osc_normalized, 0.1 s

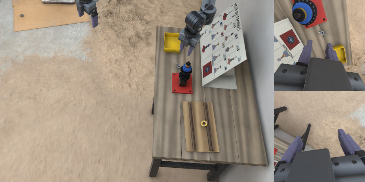R 578 -93 1096, 0 0 -100, 0 -100 0, 94. L 308 344 1008, 0 0 -100, 18 -98 0, 37. Base. Camera 1227 813 2153, -41 -35 -84, -70 72 5

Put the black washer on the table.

[0.000, 0.000, 0.000, 0.000, 0.000, 0.000, -1.00, 0.077, 0.092, 0.067, 0.001, 0.001, -0.224, 0.22, 0.000, 0.000, 0.000]
